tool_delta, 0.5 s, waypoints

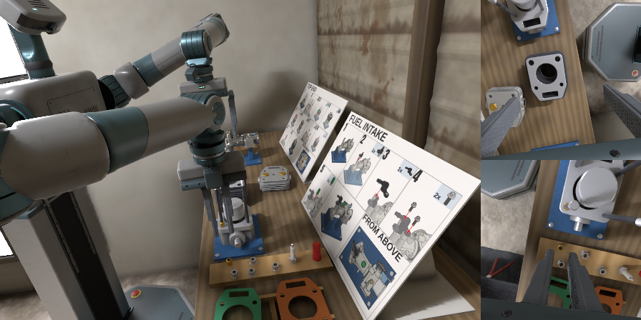R -87 381 529, 0 100 1, 99 0 15, 22. L -120 270 833, 0 100 0, -100 0 1, 128. Base. Camera 493, -5 39 92, 99 13 0

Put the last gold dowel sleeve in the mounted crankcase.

R492500553500499460500 L500500500 B500500500
